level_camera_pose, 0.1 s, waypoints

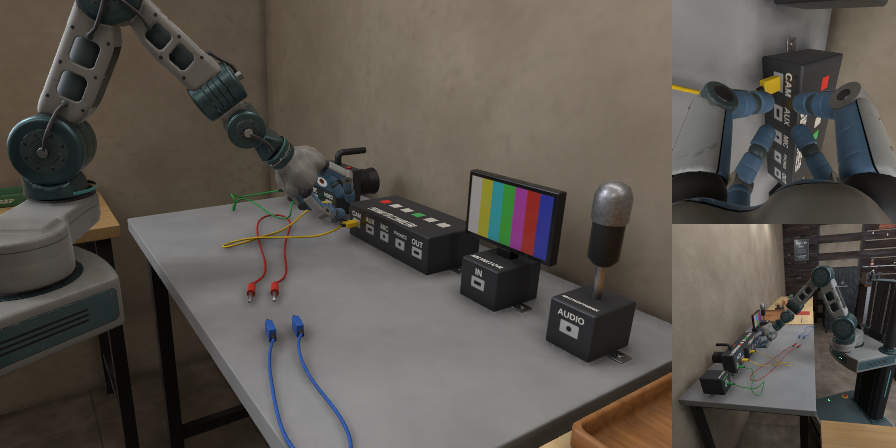R 6 297 1054, 66 65 38, 75 -55 -35, 33, tips 0 -27 157, 25 0 156, 0 25 156, -27 0 157. Base. Camera 391, 0 31 95, 100 0 0
R501574514566565538575445465033t500500500i500500500m500500500r500500500 B500500500

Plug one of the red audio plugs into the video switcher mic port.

R496573508573565521565445447035t500500501i501500500m500502501r499500500 B500500499
